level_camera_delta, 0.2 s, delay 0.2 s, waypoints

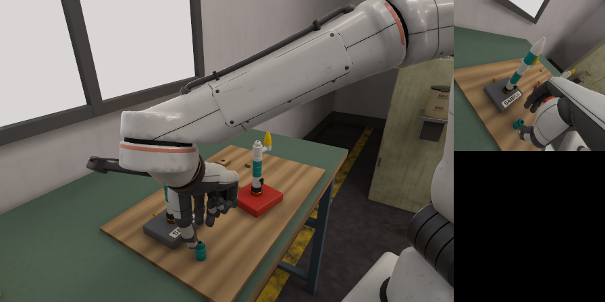R -66 383 437, 1 100 2, 26 -2 96, 43, tips 21 34 176, 33 99 178, 9 99 178, -14 57 94, -30 56 84. Camera 1290, -1 43 90, 100 2 0

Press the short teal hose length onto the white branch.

R499507496499499500499t500500499r500500500l500500499
